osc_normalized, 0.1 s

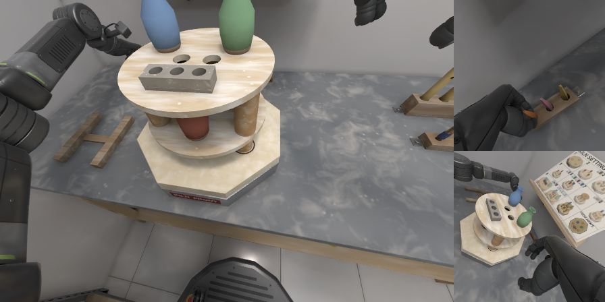R 448 -100 303, 0 1 -100, 76 64 1, 46, tips 15 17 125, 24 77 125, 7 78 125, -10 40 66, -22 39 60. L 760 438 38, -1 -7 -100, -100 4 1, 1, tips 15 -34 125, 16 -56 126, 7 -44 71, -10 -40 63, -22 -39 57. Base. Camera 250 18 362, 54 15 -83, 18 -98 -7

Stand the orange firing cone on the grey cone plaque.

[0.000, 0.000, 0.000, 0.000, 0.000, 0.000, 0.04, 0.000, 0.000, 0.000, 0.000, 0.000, 0.000, 0.000, 0.000, 0.000, 0.000, 0.000, 0.000, 0.000, 0.000, 0.000, 0.001, -0.001, 0.029, 0.000, 0.000, 0.000, 1.00, 0.000, 0.000, 0.000, 0.000, 0.000, 0.000, 0.000, 0.000, 0.000, 0.000, 0.000, 0.000, 0.000, 0.000, 0.000, 0.000, 0.000, 0.000]
